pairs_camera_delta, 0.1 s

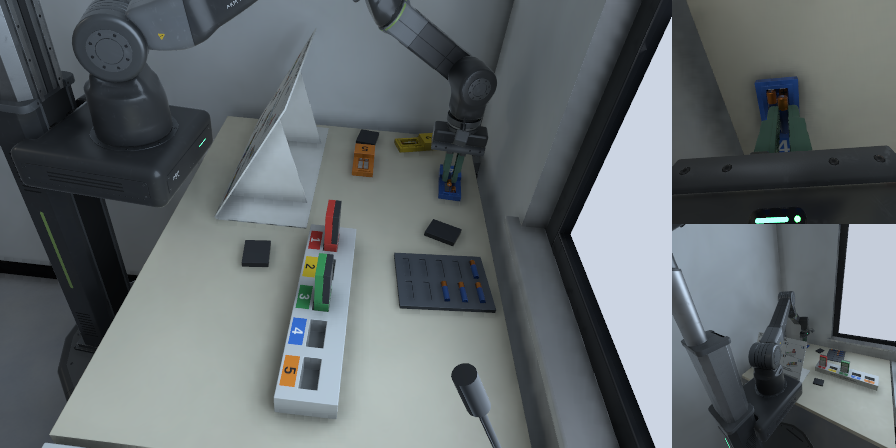R 257 -109 1138, -6 77 64, -98 -15 9, 9. Base. Camera 675, 5 -77 -64

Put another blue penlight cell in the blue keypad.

position x=+0 y=+3 z=+3 grip=-9
